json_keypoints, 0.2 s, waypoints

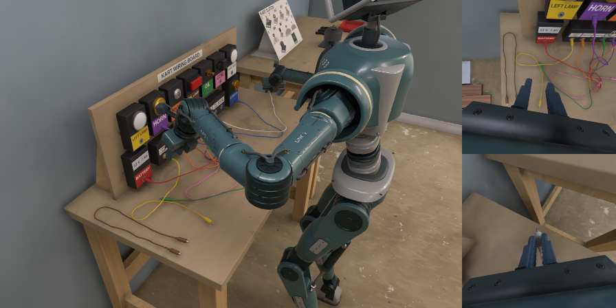R 551 -586 41, 45 -50 -74, -75 -66 -2, 11. L 444 367 273, 48 -12 -87, -25 -97 0, 28. Base. Camera -104 1018 882, 39 -71 -59, -88 -48 -1
{"right": {"points": [496.8, -526.8, 129.7, 562.6, -576.2, 40.9, 539.0, -596.8, 40.4]}, "left": {"points": [386.4, 381.5, 377.8, 437.8, 343.6, 273.4, 449.9, 389.7, 273.5]}, "base": [0.0, 0.0, 0.000]}

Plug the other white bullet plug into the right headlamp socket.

{"right": {"points": [492.9, -509.5, 164.7, 559.2, -556.5, 75.8, 545.4, -571.0, 75.5]}, "left": {"points": [386.2, 381.5, 377.8, 437.6, 343.5, 273.4, 449.7, 389.6, 273.5]}}
